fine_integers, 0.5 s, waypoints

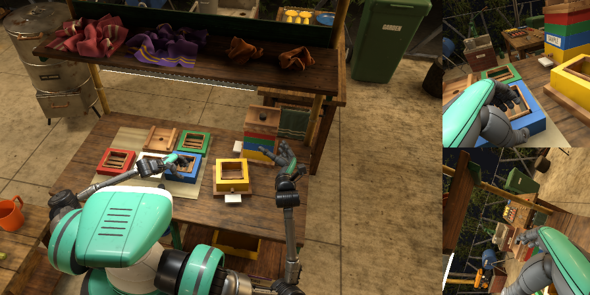R 524 -293 397, 63 77 10, 75 -56 -36, 96, tips 15 -12 123, 21 106 124, 4 106 125, -13 107 122, -28 104 102. L 560 84 83, 20 -46 -86, -98 -9 -18, 44, tips 15 -17 124, 21 -76 126, 4 -76 126, -12 -77 122, -27 -78 110. Base. Camera -303 -376 1264, 65 21 -73, 31 -95 0
52396,-29345,39731,-16093,-4312,-14945,9600,1495,-1203,12307,2111,10564,12424,395,10633,12533,-1254,10668,12163,-2812,10436,10223,56011,8372,8285,20581,-19684,7083,4412,1494,-1716,12434,2087,-7631,12569,354,-7627,12558,-1234,-7701,12163,-2720,-7806,10960,0,0,0

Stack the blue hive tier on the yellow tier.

52363,-29341,39710,-16093,-4314,-14946,9600,1492,-1201,12307,2112,10562,12425,393,10631,12533,-1256,10666,12164,-2813,10435,10223,56032,8461,5573,20570,-19601,7153,4461,1499,-1724,12435,2084,-7635,12567,357,-7631,12554,-1232,-7717,12210,-2725,-7820,10959,5,21,1
